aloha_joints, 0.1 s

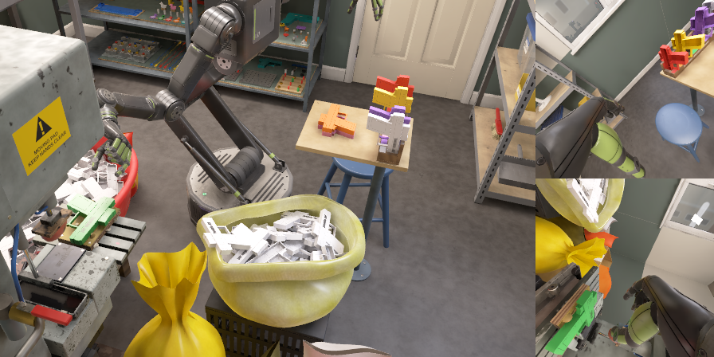R joints -19 31 104 88 69 -74 -123, 56 -804 127, 19 -90 -40, 98 20 0, 35, tips 15 12 124, 15 81 125, 6 44 74, -10 40 66, -21 40 60. L joints 90 89 -59 131 85 -85 42, 364 339 262, 0 0 -100, -100 0 0, 96, tips 15 12 123, 21 -106 124, 4 -106 125, -13 -107 122, -28 -104 102. Torso joints 331. Base. Camera 899 -1493 975, -34 68 -65, 88 48 4
[1.566, 1.553, -1.037, 2.292, 1.486, -1.491, 0.740, 1.00, 0.015, 0.012, 0.123, 0.021, -0.106, 0.124, 0.004, -0.106, 0.125, -0.013, -0.107, 0.122, -0.028, -0.104, 0.102, -0.339, 0.533, 1.817, 1.542, 1.206, -1.283, -2.151, 0.36, 0.015, 0.012, 0.124, 0.015, 0.081, 0.125, 0.006, 0.044, 0.074, -0.010, 0.040, 0.066, -0.021, 0.040, 0.060, 0.331, 0.000, 0.000, 0.000]

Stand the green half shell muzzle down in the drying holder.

[1.566, 1.553, -1.037, 2.292, 1.486, -1.492, 0.740, 1.00, 0.015, 0.012, 0.123, 0.021, -0.106, 0.124, 0.004, -0.106, 0.125, -0.013, -0.107, 0.122, -0.028, -0.104, 0.102, -0.305, 0.507, 1.806, 1.500, 1.230, -1.230, -2.262, 0.36, 0.015, 0.012, 0.124, 0.015, 0.081, 0.125, 0.006, 0.043, 0.074, -0.010, 0.040, 0.067, -0.021, 0.040, 0.060, 0.331, 0.000, 0.000, 0.000]
